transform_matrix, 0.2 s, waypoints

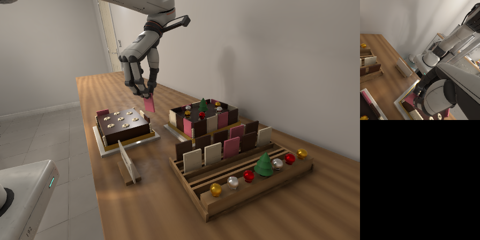R 514 188 972, 1 -1 -100, -87 -49 0, 2, tips 21 53 176, 34 76 178, 9 76 178, -15 61 79, -31 60 72. Camera 438 -406 1121, 27 87 -41, 94 -33 -6
matrix: 0.487 -0.873 0.005 0.514 -0.873 -0.487 -0.013 0.188 0.014 0.002 -1.000 0.972; gripper: 0.002; thumb: 0.021 0.053 0.176; index: 0.034 0.076 0.178; middle: 0.009 0.076 0.178; ring: -0.015 0.061 0.079; little: -0.031 0.060 0.072

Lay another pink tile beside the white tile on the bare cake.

matrix: 0.353 -0.936 -0.003 0.503 -0.936 -0.353 -0.004 0.237 0.003 0.005 -1.000 0.969; gripper: 0.000; thumb: 0.022 0.063 0.173; index: 0.033 0.072 0.176; middle: 0.009 0.072 0.176; ring: -0.015 0.062 0.079; little: -0.030 0.059 0.073
